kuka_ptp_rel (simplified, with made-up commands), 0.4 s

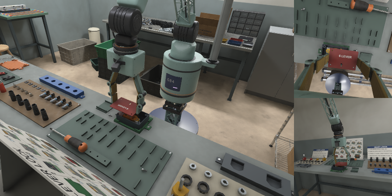R joints -3 33 110 -2 37 3, 738 30 924, -1 -2 -100, 2 -100 2, 119. Torso joints 69. Base. Camera 1243 420 1386, -72 -41 -56, -52 85 5

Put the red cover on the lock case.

PTP_REL {A1 -2.73, A2 1.02, A3 -0.93, A4 -0.29, A5 -0.29, A6 3.71}
GRIP(110.6)
